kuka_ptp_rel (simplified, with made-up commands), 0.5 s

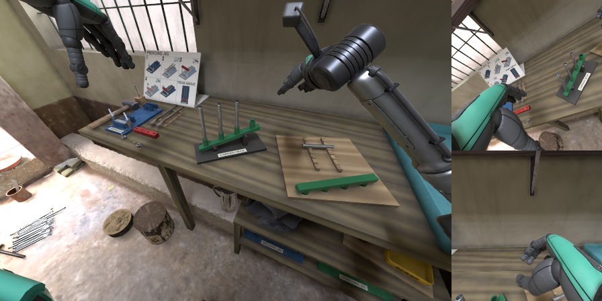R joints 73 26 -45 110 18 -87 91, 627 -47 1096, 52 44 -73, 81 -51 27, 25, tips 15 27 125, 23 67 126, 7 67 125, -10 40 66, -21 39 59. L joints 129 76 -74 113 91 -98 37, 439 312 1181, 0 0 -100, -100 0 0, 96, tips 15 12 123, 21 -106 124, 4 -106 125, -13 -107 122, -28 -104 102. Torso joints 203. Base. Camera 164 19 1258, 73 18 -66, 20 -98 -4

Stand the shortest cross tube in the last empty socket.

R: PTP_REL {A1 2.31, A2 7.37, A3 1.13, A4 -7.39, A5 14.91, A6 2.71, A7 -23.68}
R: GRIP(24.8)
L: PTP_REL {A1 -0.08, A2 0.03, A3 -0.06, A4 0.00, A5 -0.04, A6 0.09, A7 -0.03}
